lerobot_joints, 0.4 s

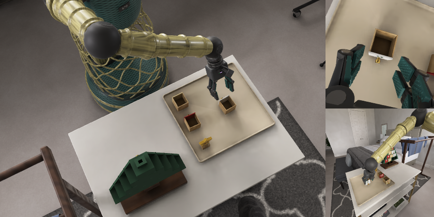R joints 119 7 51 104 -97 -56 106, 751 106 83, 44 -6 -90, -15 -99 -1, 66. Torso joints 536. Base. Camera 1206 -472 1491, -36 21 -91, 62 78 -6
{"j1.pos": 118.9, "j2.pos": 7.2, "j3.pos": 51.4, "j4.pos": 103.9, "j5.pos": -96.7, "j6.pos": -55.8, "j7.pos": 105.7, "grip.pos": 59, "t1.pos": 536.1, "forward.pos": 0.0, "left.pos": 0.0, "turn_left.pos": 0.0}

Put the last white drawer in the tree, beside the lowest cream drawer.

{"j1.pos": 116.1, "j2.pos": 6.5, "j3.pos": 50.2, "j4.pos": 102.8, "j5.pos": -99.2, "j6.pos": -54.7, "j7.pos": 106.5, "grip.pos": 59, "t1.pos": 536.1, "forward.pos": 0.1, "left.pos": 0.0, "turn_left.pos": 0.0}
